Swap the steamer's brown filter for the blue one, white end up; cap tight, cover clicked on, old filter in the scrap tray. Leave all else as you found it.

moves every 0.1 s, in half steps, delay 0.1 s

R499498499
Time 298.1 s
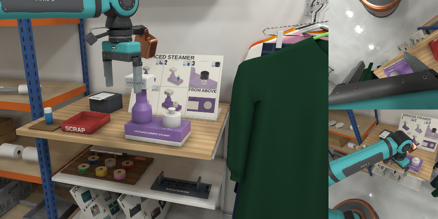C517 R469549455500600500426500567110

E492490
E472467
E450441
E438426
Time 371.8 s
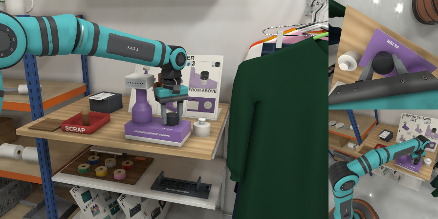C517 R505593505500600500408500461049

R498498499500592500490
R498498499500626500490
R498498498500640500500
R498498498500642500500
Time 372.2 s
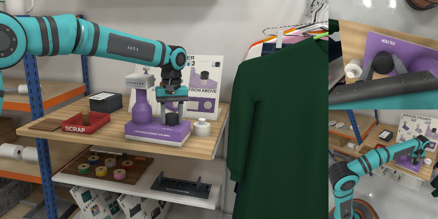C517 R505593505500600500400500509049

R498498498500644500500
R499496498500620500500
R499496498500580500500
R499496499500542500513
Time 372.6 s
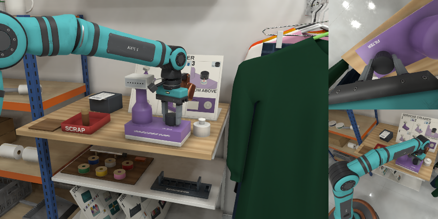C517 R505593505500600500433500574049

hold
hold
hold
R498498499500474500500
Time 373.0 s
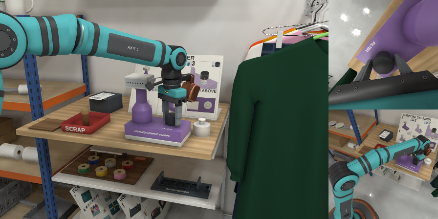C517 R505593505500600500442500581062

R498498499500432500500
R498498499500392500500
R499498499500368500500
R497498500500360500500
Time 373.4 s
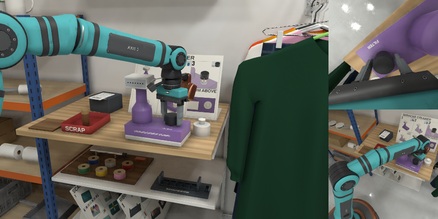C517 R505593505500600500416500554062

R497498499500356500500
R498498501500360500500
R500496500500394500500
R500496500500436500460
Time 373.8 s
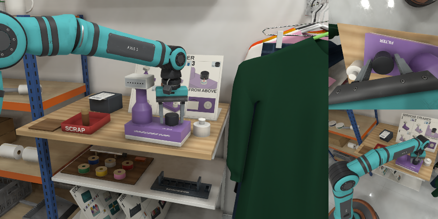C517 R505593505500600500402500478062

R499496498502472501460
R499498497502496501460
R499498497500540500490
R499498497499588502490
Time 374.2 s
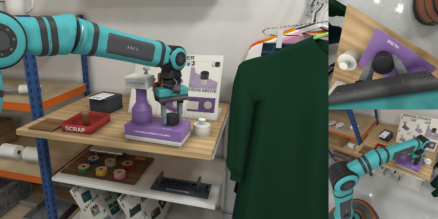C517 R505593506500600500408500461049

R498498499500624500490
R499498498500640500500
R498498498500644500500
R498498498500644500500
